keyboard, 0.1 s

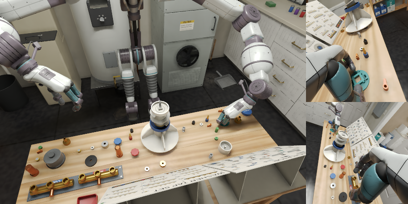R -335 501 488, 1 100 0, 95 -1 -32, 49, tips 21 23 153, 34 93 155, 9 93 155. L 394 819 645, -8 99 12, 83 0 56, 27, tips 24 -25 135, 25 -90 135, 9 -54 89. Camera 835, -1 72 70, 100 2 0

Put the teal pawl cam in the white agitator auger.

L> r1 x15 index 0 1 -1 middle 0 0 -2
